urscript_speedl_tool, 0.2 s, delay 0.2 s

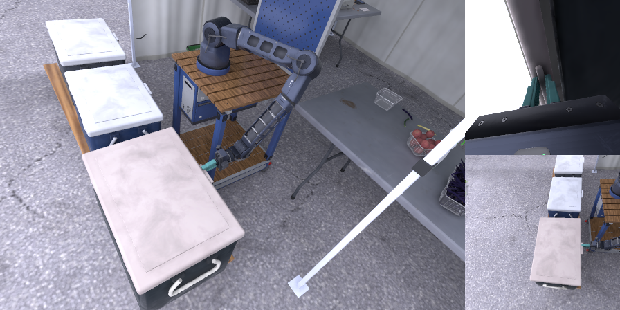R 59 1063 888, -82 20 -54, 17 98 11, 14. Camera 1444, 13 72 68, 98 -18 0

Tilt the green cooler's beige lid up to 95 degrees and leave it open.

speedl(in_tool([0.000, -0.222, -0.011, -0.44, 0.00, 0.00]), a=5)
rq_move(255)
